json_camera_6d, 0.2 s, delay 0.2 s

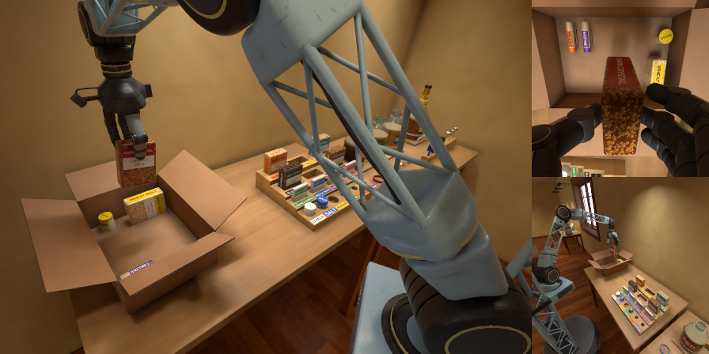R -336 -78 723, -4 84 54, -63 -44 64, 35, tips 0 -30 175, 30 38 178, 0 28 179, -30 39 178. Base. Camera 667, 5 -84 -54
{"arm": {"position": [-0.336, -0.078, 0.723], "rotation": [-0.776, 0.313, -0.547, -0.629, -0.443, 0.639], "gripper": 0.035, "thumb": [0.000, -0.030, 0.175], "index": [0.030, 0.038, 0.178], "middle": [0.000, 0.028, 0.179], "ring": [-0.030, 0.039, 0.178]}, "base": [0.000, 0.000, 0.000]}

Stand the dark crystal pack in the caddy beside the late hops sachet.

{"arm": {"position": [-0.239, -0.133, 0.761], "rotation": [-0.782, 0.310, -0.541, -0.622, -0.436, 0.650], "gripper": 0.020, "thumb": [0.000, -0.020, 0.172], "index": [0.030, 0.038, 0.178], "middle": [0.000, 0.014, 0.175], "ring": [-0.030, 0.039, 0.178]}, "base": [0.000, 0.000, 0.000]}
